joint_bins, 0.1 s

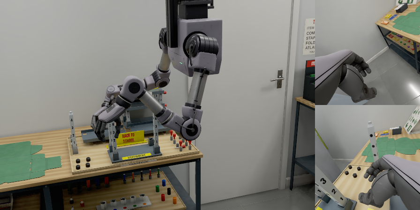R joints -6 37 90 87 -53 -5, 436 -331 978, -6 73 -68, 100 4 -4, 38, tips 15 20 124, 23 73 125, 5 73 126, -11 40 66, -27 38 59. L joints 13 12 127 11 -102 7, 480 310 1185, 0 1 -100, -100 0 0, 38, tips 15 -21 124, 23 -73 125, 5 -73 125, -13 -74 122, -34 -74 109. Torso joints 661. Base. Camera 656 1648 1738, -26 -92 -31, -96 28 -4

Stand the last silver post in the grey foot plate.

145 123 112 119 119 128 102 128 128 128 128 128 128 128 128 128 128 128 128 128 128 128 128 128 128 128 128 128 100 128 128 128 128 128 128 128 128 128 128 128 128 128 128 128 128 128 128 128
